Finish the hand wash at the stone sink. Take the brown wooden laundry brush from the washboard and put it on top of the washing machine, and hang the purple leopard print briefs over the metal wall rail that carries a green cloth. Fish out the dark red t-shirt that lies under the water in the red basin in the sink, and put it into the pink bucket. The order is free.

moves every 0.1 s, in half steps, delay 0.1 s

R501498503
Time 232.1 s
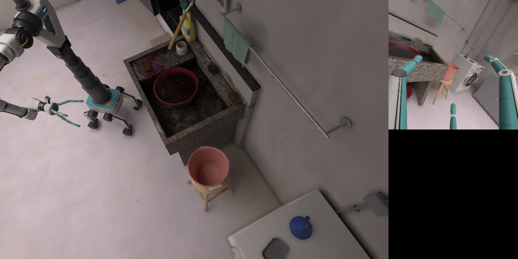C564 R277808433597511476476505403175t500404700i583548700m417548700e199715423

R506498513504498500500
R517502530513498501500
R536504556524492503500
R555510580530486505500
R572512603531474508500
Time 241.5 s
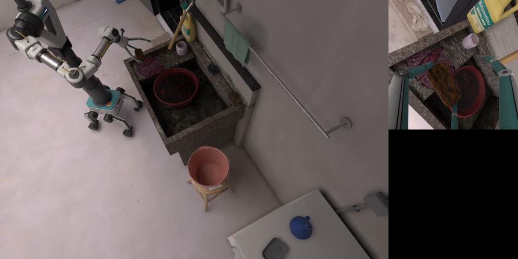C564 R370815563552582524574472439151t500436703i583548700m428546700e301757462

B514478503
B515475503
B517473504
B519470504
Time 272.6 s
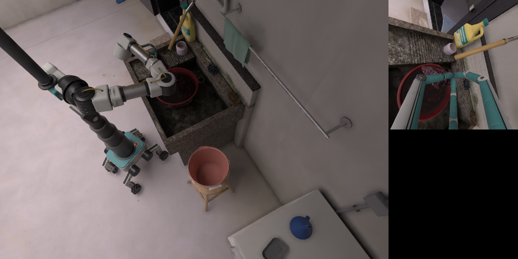C564 R409786531547566559588461473001t500494699i506505700m494504699e438737427

R615408424510518488500
R615408424509518489500
R615408424509518489500
R615410424509516489500
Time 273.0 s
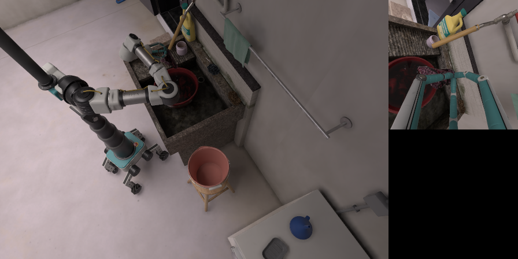C564 R429771519556559557583458462001t500494699i506505700m494504699e442730407

R615408424510516488500
R615408424512516489500
R613408423512518489500
R612406422510518488500
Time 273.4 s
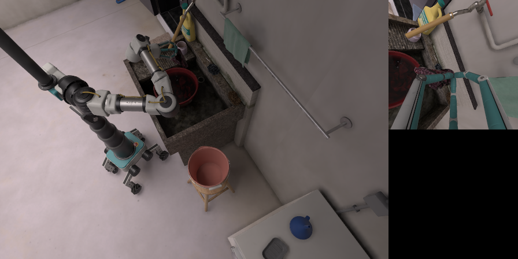C564 R449756506565552555576456453001t500494699i506505700m494504699e442725387

R610406421509518489500
R608402420509518489500
R607404419508518491500
R603402416506518490500
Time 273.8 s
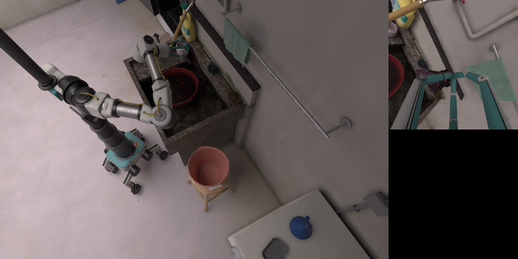C564 R468740493573546551568454443001t500494698i506505700m494504699e438722371

R603400416506518490500
R600400414506518490500
R598398413506518490500
R595396411505520492500
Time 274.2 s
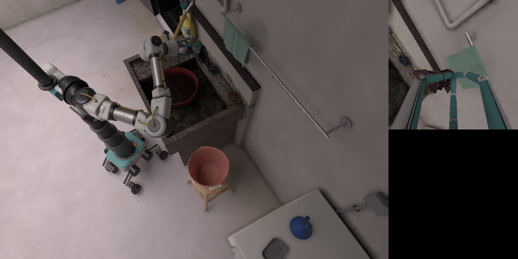C564 R486724478580540545560453435001t500494698i506505700m494504698e434720361

R593396410505520492500
R591394409503520492500
R590394408503520492500
R586394406503520492500
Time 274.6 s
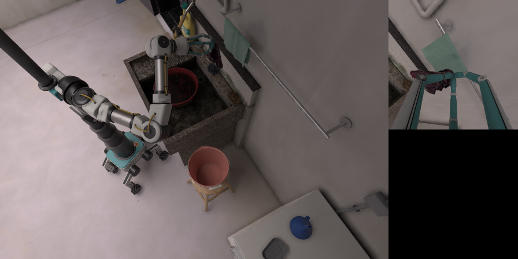C564 R502707463586536537551453428001t500494698i506505700m494504698e432718356

R585394405503520492500
R585394405503520492500
R585392405503520492500
R586392406503522492500e502482511
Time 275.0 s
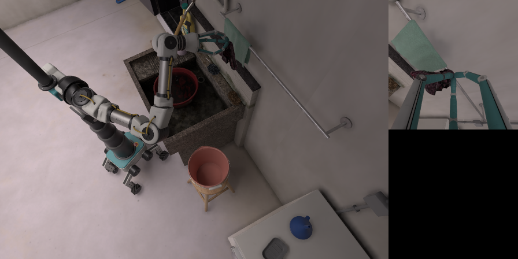C564 R517690447590533528541452422001t500494698i506505700m494504698e432717356

R587394408503522492500
R592396412503520492500
R597402422503518492500
R606420442502516494500
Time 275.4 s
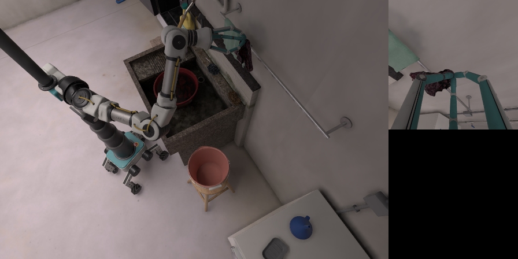C564 R533674432594529518531452418001t500494699i505505700m494504698e434713361

R610442466502514494500
R613466494
R613482513500506496500
R610498525
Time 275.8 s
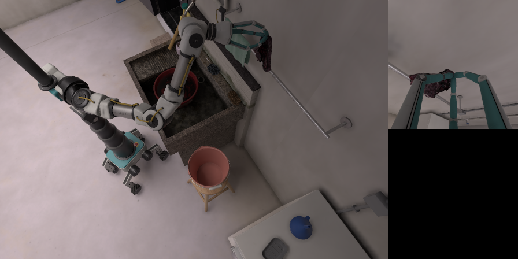C564 R552666428595528513525452416001t500494699i505505700m494504698e437708372

R605512532500502496500
R591534532
R573556527500500500500
R544576516500500504500
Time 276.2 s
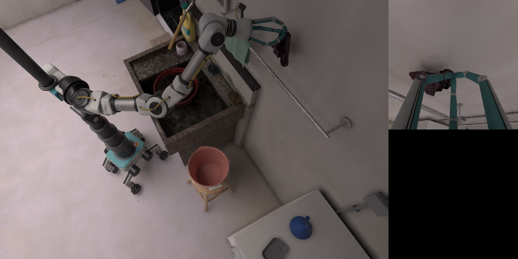C564 R569671433595527512524452416001t500494699i505505700m494504698e439705383

R522588507498500506500
R503594502500500507500
R494596498500500507500
R481592493499500509500
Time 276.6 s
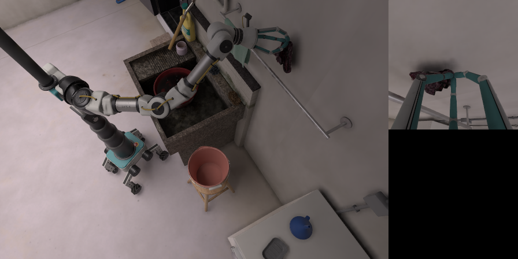C564 R572687434594531512526452416001t500494699i505505700m494504698e440710381

R465582485499500509500
R442560472498500511500
R424536463499498509500
R411520457498498511500
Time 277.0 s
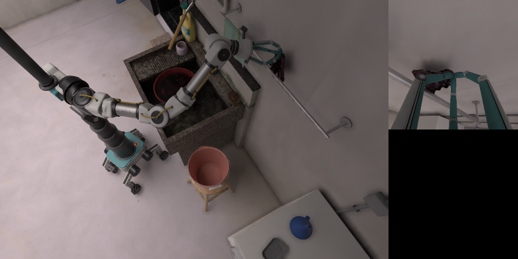C564 R565699430593536511528453416001t500494699i505504699m494504698e438716370

R409516456498498511500
R414522460499500513500
R422532462499500513500
R433546467499500516500
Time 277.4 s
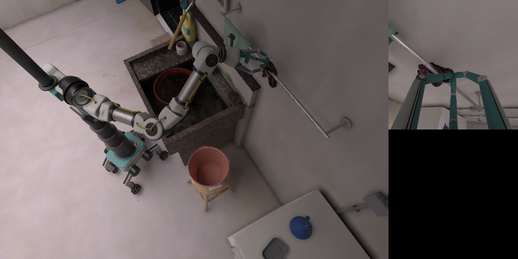C564 R552703424590541511531454417001t500494699i505504699m494504698e433718358

R443558471498500515500
R455566478499500513500m546473469
R465572485498500511500
R478574490499500509500
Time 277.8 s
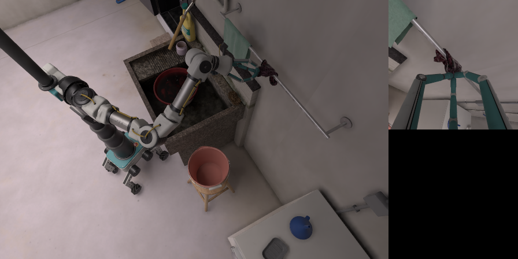C564 R544714419587548511534456417001t500494699i505504699m494504698e428719350

R485574493
R492566497
R494556498
R496534500
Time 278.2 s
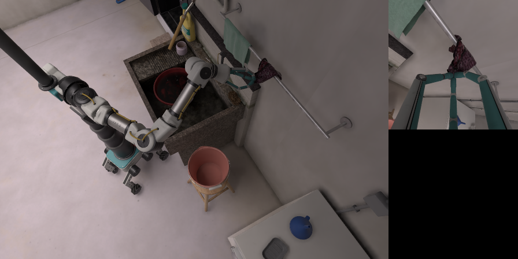C564 R542726419586550511535456417001t500494699i505504699m494504698e426720346

R496516500
hold
hold
hold
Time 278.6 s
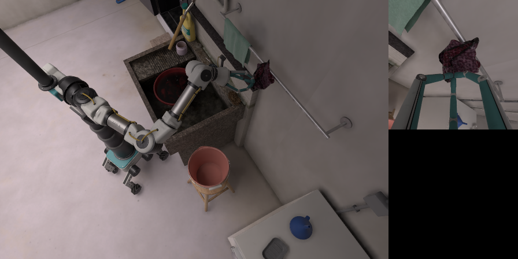C564 R542729419586550511536456417001t500494699i505504699m494504698e425720345

hold
hold
hold
R494492501
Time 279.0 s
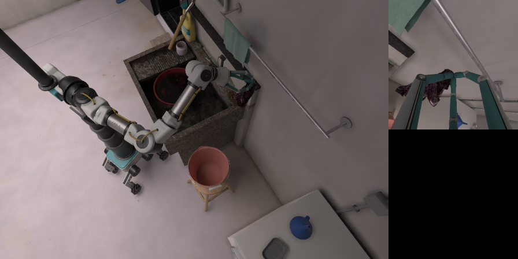C564 R542729419586550511536457417001t500494699i505504699m494504698e425720345

R493492500
hold
hold
hold
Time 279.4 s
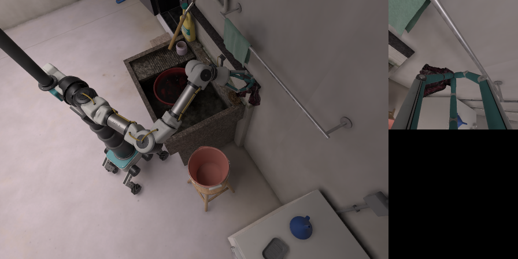C564 R542728419586550511536457417001t500494699i505504699m494504698e425720345

hold
hold
hold
hold
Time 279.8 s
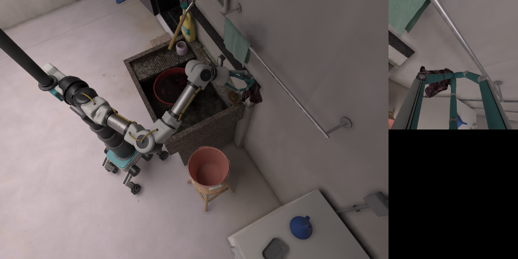C564 R542728419586550511536457417001t500494699i505504699m494504698e425720345

hold
hold
hold
hold
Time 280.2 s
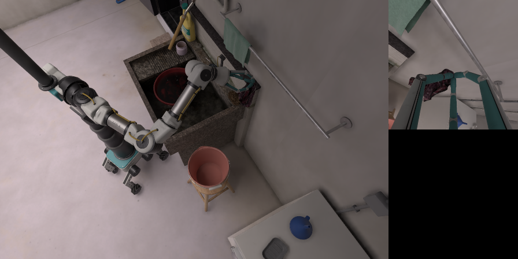C564 R542728419586550511536457417001t500494699i505504699m494504698e425720345

hold
hold
hold
hold
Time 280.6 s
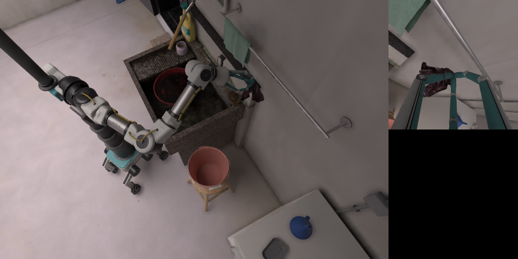C564 R542728419586550511536457417001t500494699i505504699m494504698e425720345

hold
hold
hold
hold
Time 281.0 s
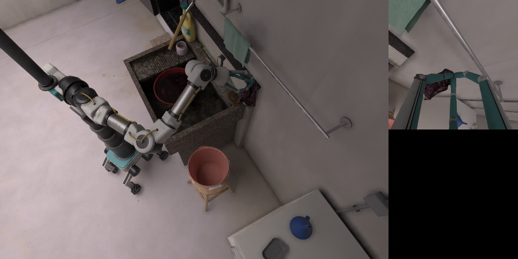C564 R542728419586550511536457417001t500494699i505504699m494504698e425720345

hold
hold
hold
hold
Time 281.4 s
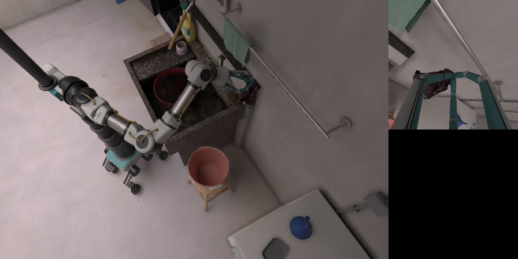C564 R542728419586550511536457417001t500494699i505504699m494504698e425720345

hold
hold
hold
hold
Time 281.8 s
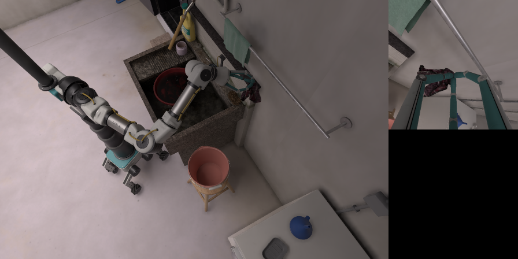C564 R542728419586550511536457417001t500494699i505504699m494504698e425720345

hold
hold
hold
hold
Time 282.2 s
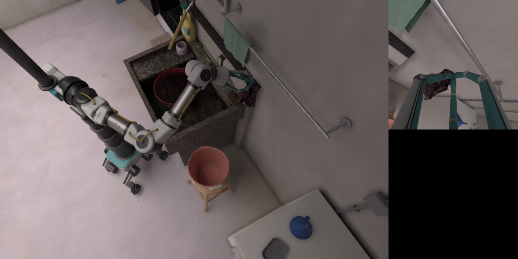C564 R542728419586550511536457417001t500494699i505504699m494504698e425720345

hold
hold
hold
hold
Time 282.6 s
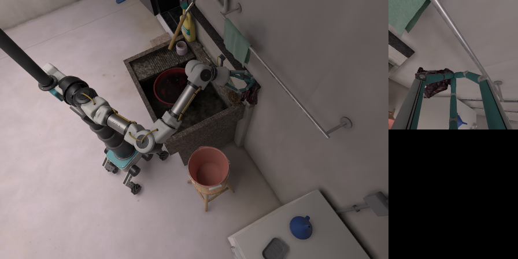C564 R542728419586550511536457417001t500494699i505504699m494504698e425720345

hold
hold
hold
hold
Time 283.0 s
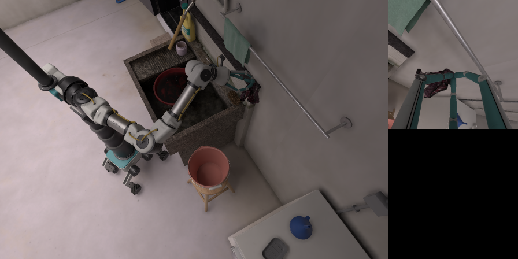C564 R542728419586550511536456417001t500494699i505504699m494504698e425720345

hold
hold
hold
hold
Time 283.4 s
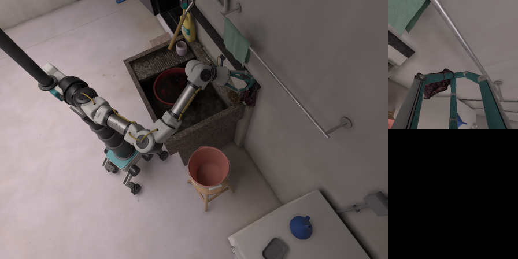C564 R542728419586550511536457417001t500494699i505504699m494504698e425720345

hold
hold
hold
hold
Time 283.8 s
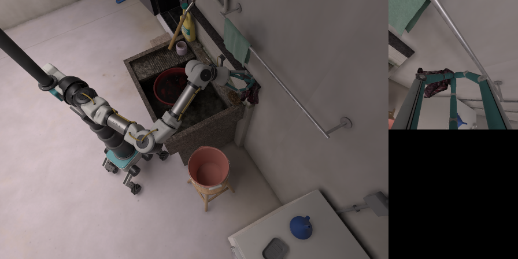C564 R542728419586550511536457417001t500494699i505504699m494504698e425720345

hold
hold
hold
hold
